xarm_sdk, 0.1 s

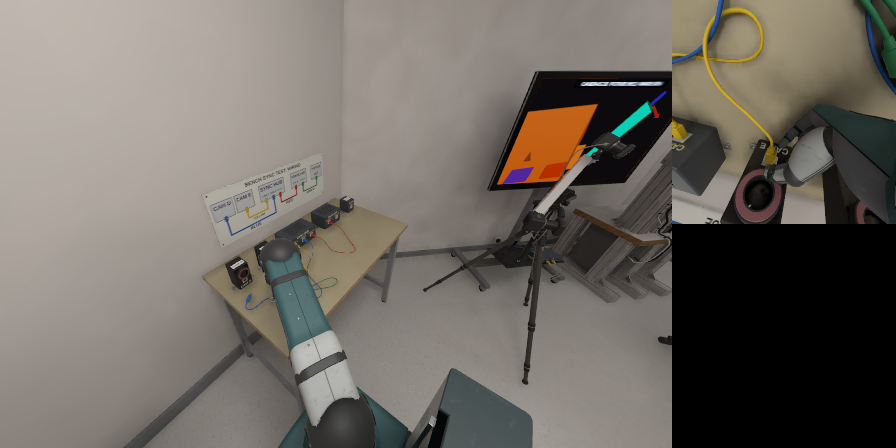R 714 -354 44, 84 -53 -7, 1 14 -99, 22, tips 16 19 125, 15 68 125, 6 44 74. Base. Head -53 34. Camera -7 101 826, 50 -67 -56, -80 -60 0
arm.set_servo_cartesian([713.5, -354.4, 43.6, -93.8, 6.9, -122.9])
arm.set_gripper_position(193)
arm.move_thumb(16.1, 19.2, 124.8)
arm.move_index(15.4, 68.1, 125.4)
arm.move_middle(6.2, 43.8, 74.3)
base.move(0.0, 0.0, 0.0)
head.move(-53.4, 33.9)

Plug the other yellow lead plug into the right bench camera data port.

arm.set_servo_cartesian([684.5, -344.8, 58.5, -94.2, 9.8, -125.7])
arm.set_gripper_position(204)
arm.move_thumb(15.2, 21.3, 124.7)
arm.move_index(15.4, 69.0, 125.3)
arm.move_middle(6.3, 43.7, 74.1)
base.move(-0.1, 0.0, 0.0)
